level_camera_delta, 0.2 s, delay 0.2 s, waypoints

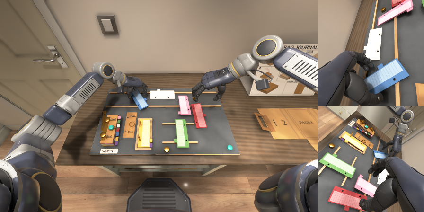R 195 410 335, 0 100 0, -100 0 8, 63, tips 15 8 124, 24 86 125, 6 86 125, -10 40 66, -22 39 60. L -118 541 461, 0 100 0, -87 0 -50, 65, tips 15 -7 124, 24 -87 126, 6 -87 125, -10 -40 66, -21 -39 60. Base. Head 0 54. Camera 1478, 0 81 58, 100 0 0

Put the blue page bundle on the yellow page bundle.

R501501500500500500499t500500500i500500500m500500500r500500500l500500500 L500514500500500500499t500500500i500500500m500499500r500500499l500500500 B500500500 E502500
